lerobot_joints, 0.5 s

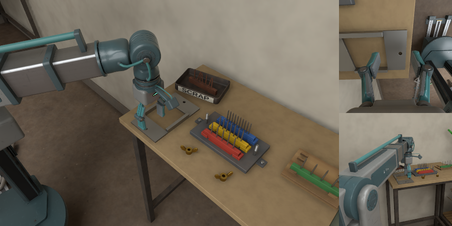R joints -55 96 85 77 0 -96 -125, 407 506 57, 0 0 -100, 0 -100 0, 61. Torso joints 530. Base. Camera 830 180 609, -52 48 -71, 70 71 -2
{"j1.pos": -54.9, "j2.pos": 96.0, "j3.pos": 85.0, "j4.pos": 77.3, "j5.pos": -0.1, "j6.pos": -95.8, "j7.pos": -125.3, "grip.pos": 63, "t1.pos": 530.3, "forward.pos": 0.0, "left.pos": 0.0, "turn_left.pos": 0.0}

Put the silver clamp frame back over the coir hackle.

{"j1.pos": -54.9, "j2.pos": 91.9, "j3.pos": 83.0, "j4.pos": 75.3, "j5.pos": -0.1, "j6.pos": -91.8, "j7.pos": -125.3, "grip.pos": 63, "t1.pos": 530.3, "forward.pos": 0.0, "left.pos": 0.0, "turn_left.pos": 0.0}
